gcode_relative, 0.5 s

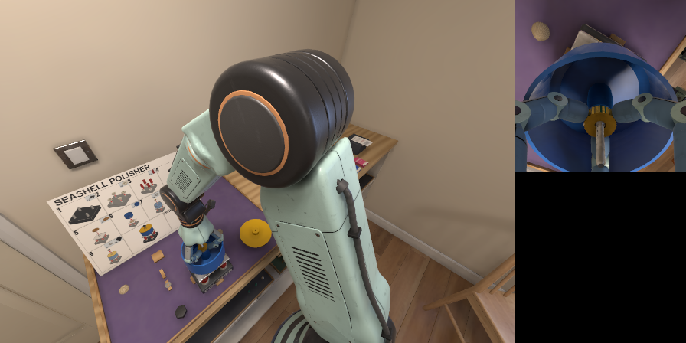R 382 79 996, -1 -1 -100, -100 1 1, 25, tips 0 -21 132, 18 11 133, -18 10 133. Base. Camera 34 154 1571, 58 -50 -64, -65 -76 0

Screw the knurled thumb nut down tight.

G91 G1 X-0.2 Y0.3 Z0.4 A0.0 B0.0 C-29.9 S6.5
M100 (thumb) 0.0 16.1 -8.5
M100 (index) -15.4 -8.8 -13.5
M100 (middle) 16.1 -9.2 -14.4
